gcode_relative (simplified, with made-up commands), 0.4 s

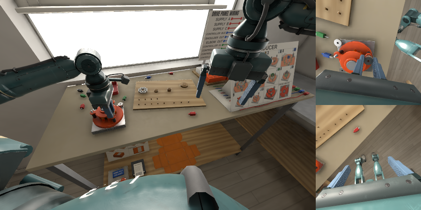R 408 -86 219, 0 0 -100, 0 -100 0, 110. L 367 288 90, 1 0 -100, -93 -37 -1, 24. Base. Camera 109 22 428, 71 19 -68, 26 -97 0

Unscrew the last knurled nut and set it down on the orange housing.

T2 G91 G1 X0.6 Y-2.5 Z9.5 A0.0 B0.0 C-13.5 S18.6
